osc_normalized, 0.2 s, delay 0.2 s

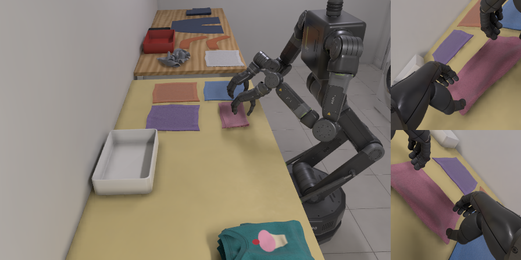R 392 -87 61, 15 1 -99, 95 28 15, 43, tips 15 18 124, 21 76 125, 4 76 125, -13 77 122, -28 79 109. L 390 88 62, 15 0 -99, -95 27 -15, 46, tips 15 -17 124, 21 -77 125, 4 -77 125, -12 -78 121, -28 -80 109. Base. Camera 615 1455 823, 0 -85 -53, -100 1 -3

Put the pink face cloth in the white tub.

[0.033, -0.070, 0.090, 0.009, 0.022, -0.026, -0.03, 0.000, 0.000, 0.000, 0.000, 0.000, 0.000, 0.000, 0.000, 0.000, 0.000, 0.000, 0.000, 0.000, 0.000, 0.000, 0.038, -0.046, 0.079, 0.017, 0.044, -0.197, -0.15, 0.000, 0.000, 0.000, 0.000, 0.000, 0.000, 0.000, 0.000, 0.000, 0.000, 0.000, 0.000, 0.000, 0.000, 0.000, 0.000, 0.000, 0.000]
